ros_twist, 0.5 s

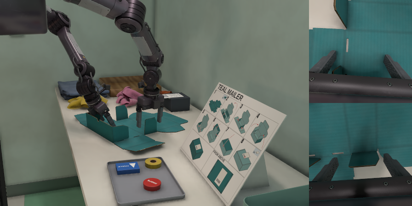R 533 -132 58, 0 10 -99, 100 5 1, 100. L 431 64 18, 48 0 -88, 0 -100 0, 105. Base. Camera -248 -1268 535, 56 78 -27, 82 -58 1

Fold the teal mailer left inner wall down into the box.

right_twist: {linear: {x: -0.082, y: -0.005, z: 0.038}, angular: {x: 0.00, y: 0.12, z: 0.01}}
right_gripper: {position: 0.100}
left_twist: {linear: {x: -0.001, y: 0.000, z: 0.000}, angular: {x: 0.00, y: 0.00, z: 0.00}}
left_gripper: {position: 0.105}
cmd_vel: {linear: {x: 0.000, y: 0.000}, angular: {z: 0.000}}
